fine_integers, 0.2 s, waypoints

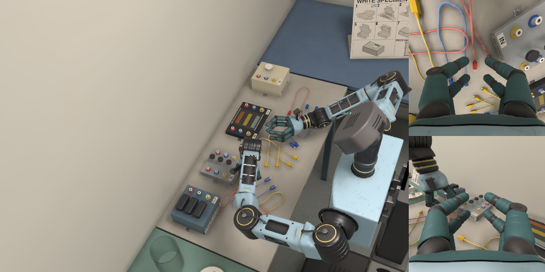R 459 -252 163, 76 65 0, 65 -76 0, 25, tips 19 -21 131, 19 20 131, -19 20 131, -19 -20 131. L 484 -59 78, 15 -2 -99, 85 -52 13, 25, tips 19 21 131, 19 -21 131, -19 -21 131, -19 21 131. Base. Camera -12 835 1615, 38 -51 -77, -88 -46 -13
45883,-25187,16287,-18117,-6613,-18117,2496,1857,-2068,13084,1857,2048,13094,-1857,2047,13094,-1857,-2047,13094,48412,-5931,7834,26541,14982,1804,2528,1857,2069,13075,1857,-2078,13080,-1857,-2078,13081,-1857,2063,13076,0,0,0

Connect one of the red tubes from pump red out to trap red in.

45676,-25520,15353,-18190,-6642,-18121,2500,1857,-2081,13088,1857,2077,13067,-1857,2078,13068,-1857,-2077,13068,48671,-6359,6141,27399,15734,592,2539,1857,2073,13072,1857,-2106,13088,-1857,-2107,13088,-1857,2093,13084,-7,0,1
